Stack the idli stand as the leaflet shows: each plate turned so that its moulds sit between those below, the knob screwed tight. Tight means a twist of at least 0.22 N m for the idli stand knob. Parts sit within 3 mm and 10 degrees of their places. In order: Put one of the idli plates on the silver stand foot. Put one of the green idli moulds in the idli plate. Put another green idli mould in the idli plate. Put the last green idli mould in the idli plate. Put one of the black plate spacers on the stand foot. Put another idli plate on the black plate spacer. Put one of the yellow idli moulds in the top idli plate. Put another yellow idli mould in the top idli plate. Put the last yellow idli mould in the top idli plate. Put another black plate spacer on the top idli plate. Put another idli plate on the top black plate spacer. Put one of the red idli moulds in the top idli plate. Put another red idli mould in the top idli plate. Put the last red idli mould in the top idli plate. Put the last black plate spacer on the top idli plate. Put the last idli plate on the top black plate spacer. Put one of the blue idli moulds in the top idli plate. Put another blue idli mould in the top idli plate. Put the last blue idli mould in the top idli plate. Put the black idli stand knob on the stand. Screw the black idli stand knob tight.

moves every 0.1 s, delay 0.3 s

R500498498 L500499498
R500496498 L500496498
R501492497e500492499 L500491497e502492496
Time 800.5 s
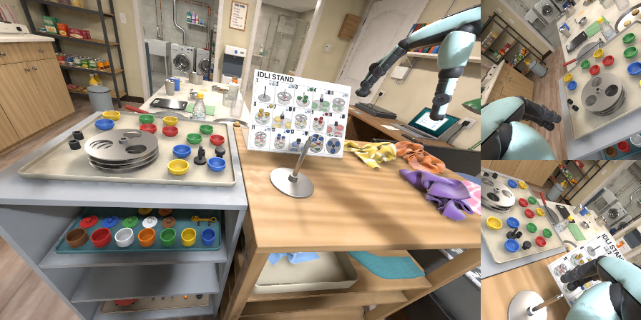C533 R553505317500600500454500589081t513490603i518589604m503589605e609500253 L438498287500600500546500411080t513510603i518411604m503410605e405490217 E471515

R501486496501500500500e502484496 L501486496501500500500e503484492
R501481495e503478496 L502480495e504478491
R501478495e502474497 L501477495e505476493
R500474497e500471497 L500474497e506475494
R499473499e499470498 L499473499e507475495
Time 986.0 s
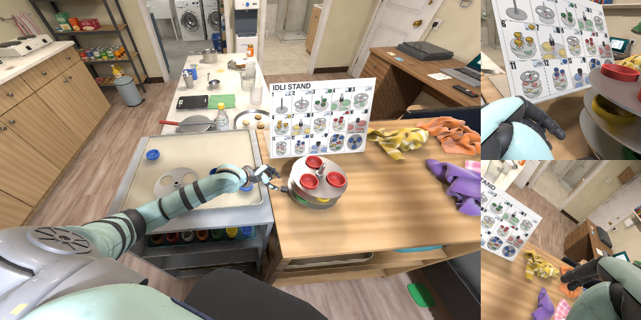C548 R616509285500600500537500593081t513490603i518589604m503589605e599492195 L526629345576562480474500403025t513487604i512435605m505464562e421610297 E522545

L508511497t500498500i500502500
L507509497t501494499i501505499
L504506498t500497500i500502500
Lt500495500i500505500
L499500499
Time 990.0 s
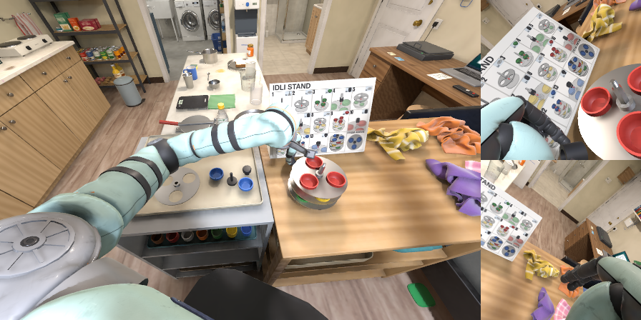C548 R616509285500600500537500593081t513490603i518589604m503589605e599492195 L533596344506600496449500414009t514476604i513447605m506462553e446578329 E522545

L522486495510506514500
L524490494511506513500
L524495494511506513500
L524501495511506513500
L522508495512506512500
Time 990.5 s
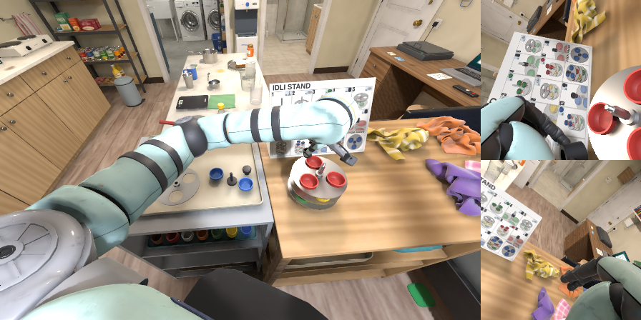C548 R616509285500600500537500593081t513490603i518589604m503589605e598492195 L545588343479596516439500421008t514476604i513447605m506462553e466564330 E522545

L519513495512506511500
L513513496509505509500
L508510497507504506500
L503505498504502503500
L499501499
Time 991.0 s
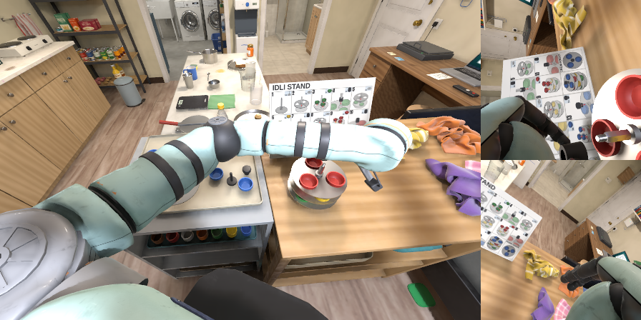C548 R615509285500600500537500593081t513490603i518589604m503589605e598492195 L556591341459583539431500428008t514476604i513447605m506462553e484559323 E522545

hold
hold
L499499499
L500501498
L500503498
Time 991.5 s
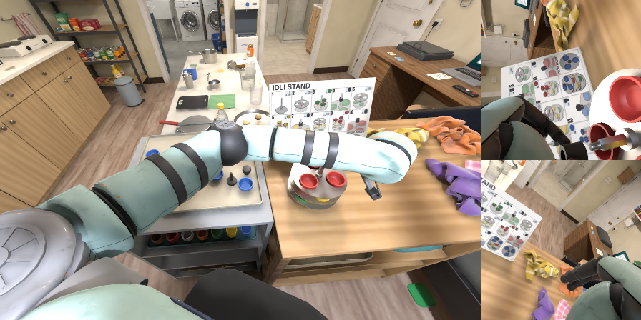C548 R615509285500600500537500593081t513490603i518589604m503589605e598492195 L558594341456579543429500429008t514476604i513447605m506462553e487560320 E522545

L500503498
L500503498
L500504498
L499504499
L499503499
L499503499t499490498
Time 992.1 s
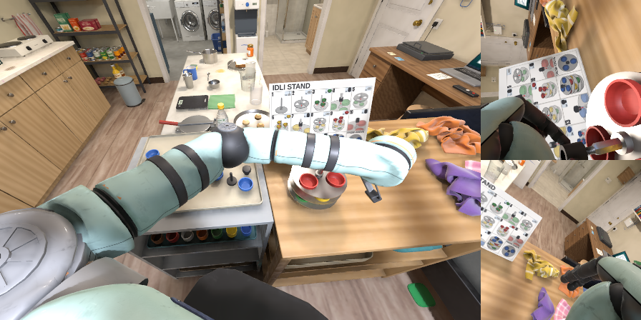C548 R615509285500600500537500593081t513490603i518589604m503589605e598492195 L559596341456579543429500429008t514476604i513447605m506462553e488561320 E522545

L498504499
L498504499
L498504499
L498504499
L499503500t502490497
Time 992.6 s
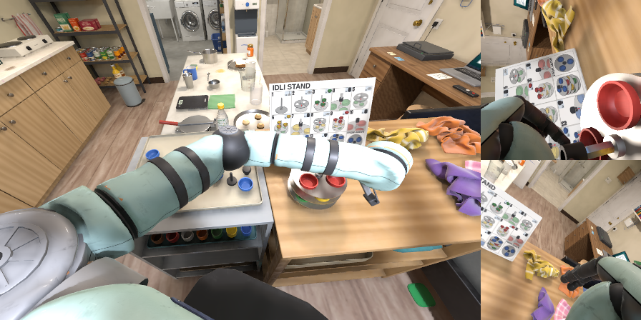C548 R615509285500600500537500593081t513490603i518589604m503589605e598492195 L559599340457579543429500429008t513476604i513447605m506462553e488562319 E522545

hold
hold
L498498499
hold
L498503499
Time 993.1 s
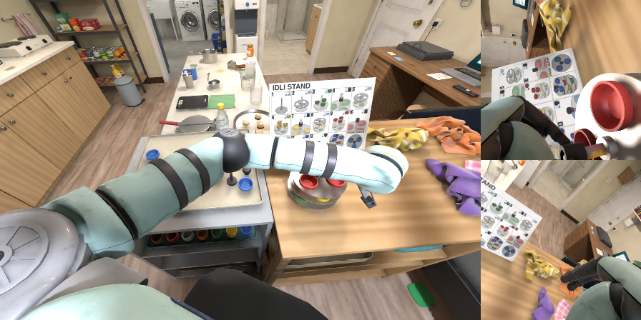C548 R615509285500600500537500593081t513490603i518589604m503589605e598492195 L559601340457579543429500429008t513476604i513447605m506462553e488563319 E522545

L498510499
L498513499
L498511499501500500500
L498508499t501495499i501505499
Lt499500500i500501500
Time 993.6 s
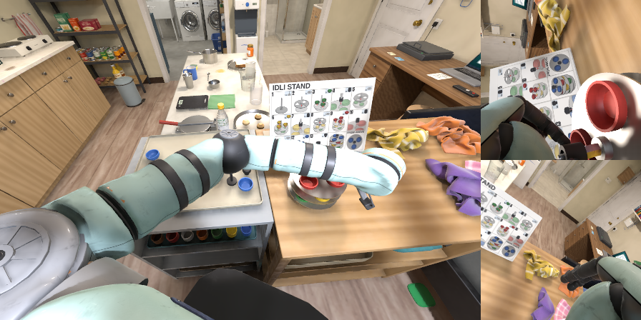C548 R615509285500600500537500593081t513490603i518589604m503589605e598492195 L559604340456579543429500429008t513476604i513447605m506462553e488565318 E522545

L499499499t500501500i500499500
Lt500502500i500499500
Lt500502500i500498500
Lt500503500i500497500
Lt500508500i500491500m500501504
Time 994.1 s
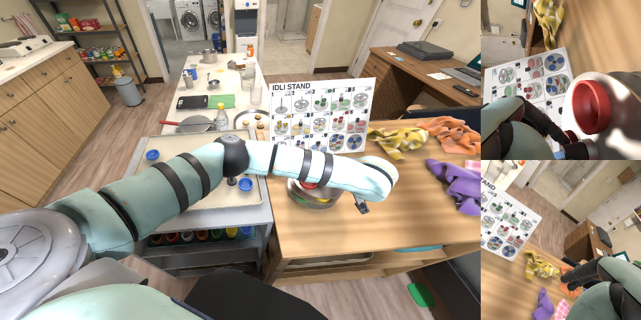C548 R615509285500600500537500593081t513490603i518589604m503589605e598492195 L559608340456578544429500429010t513477605i513446606m506462553e488567318 E522545

Lt500506500m500500505
Lt500505500m500500505
Lm500500505
Lm500500505
L502494496m500501504
